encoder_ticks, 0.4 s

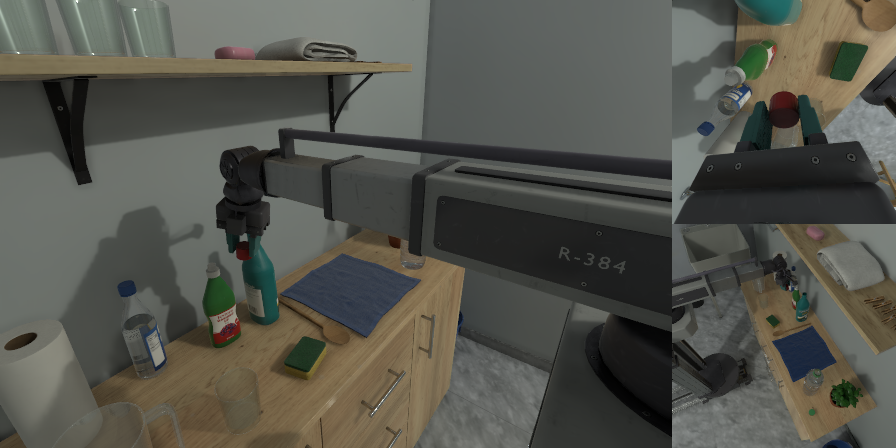R joints 1 118 118 0 -78 -122, 723 -12 289, 20 0 -98, -84 -52 -17, 35. Torso joints 798. Base. Camera 150 359 608, 59 -70 -39, -77 -63 -4
2060,118,118,2050,1157,659,35,798,0,0,2048

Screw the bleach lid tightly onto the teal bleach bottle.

2125,122,122,2050,1303,526,0,798,0,0,2048
